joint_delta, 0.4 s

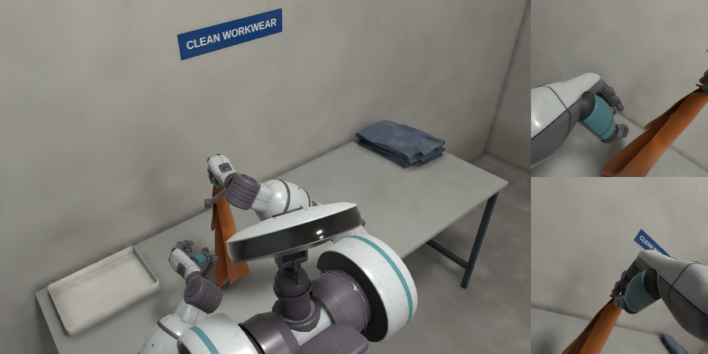R joints 65 35 -40 134 2 -105 53, 663 -158 1316, 60 -14 -78, 76 -19 62, 2, tips 18 44 153, 31 62 155, 6 71 155. L joints 37 32 -49 137 165 74 -59, 586 -18 1140, 60 -69 -41, -79 -60 -14, 34, tips 22 -31 153, 30 -85 155, 6 -85 155. Torso joints 550. Base. Camera -426 368 2176, 68 -45 -58, -58 -81 -4

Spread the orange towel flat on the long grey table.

R514486487481468466506498t507532488i497480490m500488494 L496415505488462584526501t500500500i500500500m500500500 B500500500
